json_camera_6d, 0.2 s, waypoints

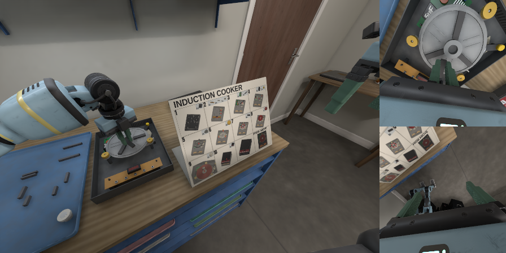R 380 -48 289, 0 76 65, 99 -8 10, 110. L -243 52 486, 0 76 65, 58 -53 62, 13. Base. Camera 1306, 0 -76 -65
{"right": {"position": [0.380, -0.048, 0.289], "rotation": [-0.128, -0.646, 0.753, 0.992, -0.084, 0.096], "gripper": 0.110}, "left": {"position": [-0.243, 0.052, 0.486], "rotation": [-0.817, -0.374, 0.438, 0.576, -0.528, 0.624], "gripper": 0.013}, "base": [0.000, 0.000, 0.000]}

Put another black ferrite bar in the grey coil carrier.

{"right": {"position": [0.380, -0.048, 0.288], "rotation": [-0.128, -0.646, 0.752, 0.992, -0.084, 0.097], "gripper": 0.110}, "left": {"position": [-0.234, 0.042, 0.498], "rotation": [-0.837, -0.353, 0.418, 0.547, -0.550, 0.631], "gripper": 0.000}, "base": [0.000, 0.000, 0.000]}
